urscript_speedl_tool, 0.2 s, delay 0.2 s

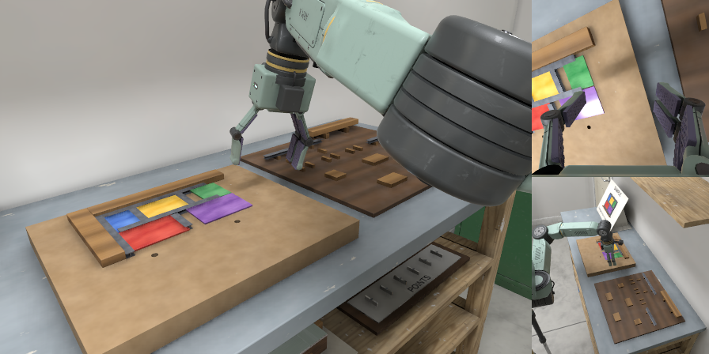R -7 222 613, -23 97 10, 92 18 35, 94. Base. Camera 313, -1 39 92, 100 3 0

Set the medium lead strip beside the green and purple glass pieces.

speedl(in_tool([0.125, 0.180, -0.018, -0.01, 0.16, 0.64]), a=5)
rq_move(55)
set_base([0.000, 0.000, 0.00])
